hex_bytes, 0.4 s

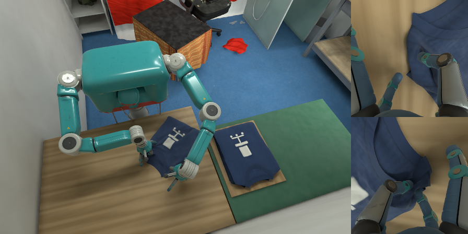R -153 1086 389, 17 98 -11, -86 20 46, 0, tips 0 -1 120, 75 0 122, 0 13 120, -76 0 121. L 10 1091 275, -24 96 14, -84 -28 47, 40, tips 0 27 123, 96 0 109, 0 -27 123, -96 0 109. Base. Camera 1132, 0 86 50, 100 0 0

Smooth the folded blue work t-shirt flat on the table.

800800800800800800FFF8008008008008008008008008008008008007C57996108E9800803AE9800800800800800800800800800800800800800800800
